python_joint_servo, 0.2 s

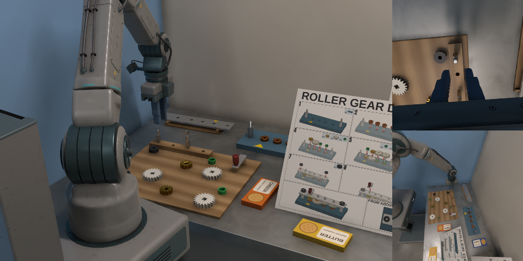R joints -35 40 -10 96 8 45 102, 540 252 108, 0 -1 -100, 99 16 0, 24. Torso joints 596. Base. Camera -538 -693 765, 72 54 -44, 58 -81 -5
arm.servo_j([-0.607, 0.696, -0.169, 1.679, 0.145, 0.780, 1.784])
arm.gripper.move(0.024)
torso.move(0.596)
base.move(0.000, 0.000, 0.000)

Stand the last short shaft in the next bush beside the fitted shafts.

arm.servo_j([-0.624, 0.714, -0.164, 1.682, 0.151, 0.759, 1.801])
